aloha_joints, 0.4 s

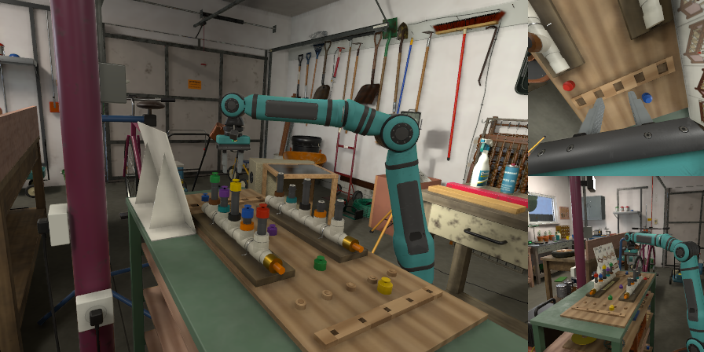R joints 39 10 79 0 91 65, 603 -438 148, 0 0 -100, 97 -24 -1, 43. Camera 1126 525 376, -55 -80 -22, -83 55 6
[0.680, 0.174, 1.376, 0.001, 1.594, 1.132, 0.39]

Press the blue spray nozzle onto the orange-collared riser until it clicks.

[0.716, 0.326, 1.258, -0.001, 1.556, 1.096, 0.39]
